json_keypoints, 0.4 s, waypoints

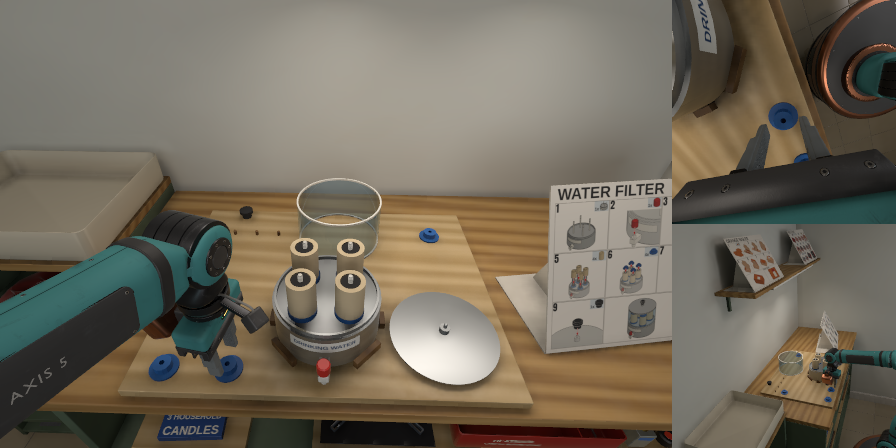R 418 -227 64, 0 0 -100, -91 42 0, 42. Camera 65 -326 573, 77 -19 -61, -23 -97 1
{"arm": {"points": [418.2, -227.1, 184.3, 445.8, -240.2, 64.2, 389.6, -214.0, 64.5]}}

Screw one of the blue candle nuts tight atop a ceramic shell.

{"arm": {"points": [418.6, -228.0, 155.7, 446.2, -241.1, 35.6, 390.0, -214.9, 35.9]}}
